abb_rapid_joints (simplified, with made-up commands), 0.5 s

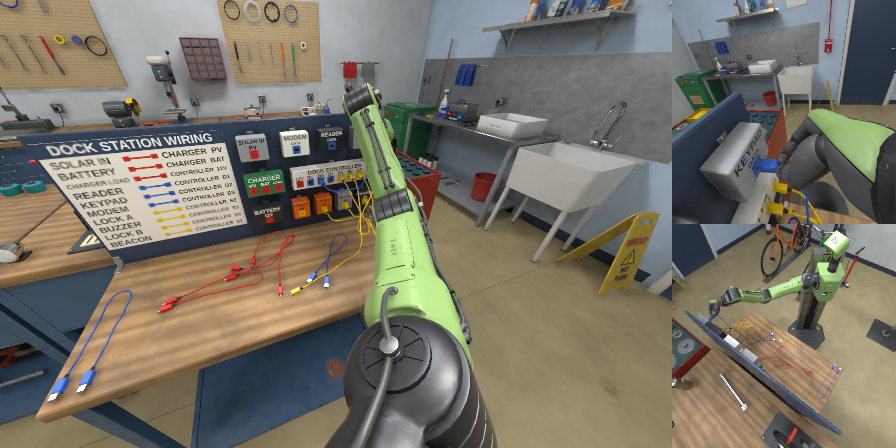R joints 60 70 64 -97 90, 378 -798 337, 47 -43 -77, -67 -74 0, 0, tips 13 39 122, 17 53 124, 7 45 63, -10 43 56. Torso joints 660. Base. Head -60 36. Camera 92 -74 552, 41 -70 -58, -86 -50 0
MoveAbsJ [60.1,70.2,64.0,-97.0,90.2], v10, fine, tool0;
g_MoveTo 0.0;
Set_thumb [12.6,39.0,122.3];
Set_index [16.6,53.5,123.6];
Set_middle [6.7,45.1,62.7];
Set_ring [-10.0,42.6,55.8];
Set_torso [660.0];
Set_base [0.0,0.0,0.0];
Set_head [-59.8,35.5];

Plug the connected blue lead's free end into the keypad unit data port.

MoveAbsJ [57.3,70.4,65.5,-95.4,96.6], v30, fine, tool0;
Set_thumb [20.1,70.7,105.3];
Set_index [23.4,23.8,105.7];
Set_middle [6.6,45.0,62.4];
Set_ring [-10.0,42.7,55.7];
Set_base [-0.1,0.0,0.0];
